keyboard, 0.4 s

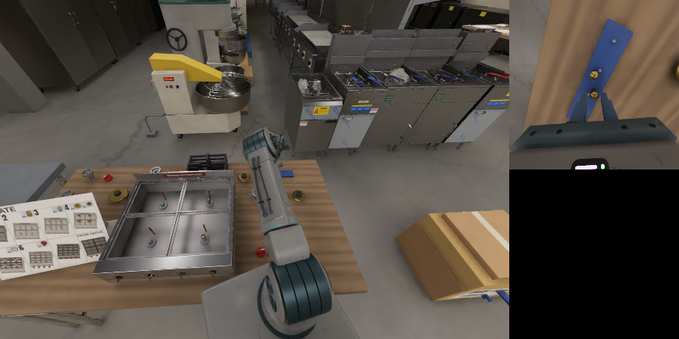R 100 808 757, -1 100 1, 54 1 -84, 25. Base. Head -21 46. Camera 854, 0 72 69, 100 0 0

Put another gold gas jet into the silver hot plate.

> f8
